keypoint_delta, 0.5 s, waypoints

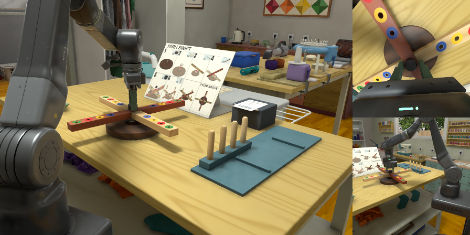R -149 321 1032, 0 100 0, -25 0 97, 42. Base. Camera 1399, 1 33 94, 100 -2 0

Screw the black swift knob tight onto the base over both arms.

R501500500527501540467500460 B500500500
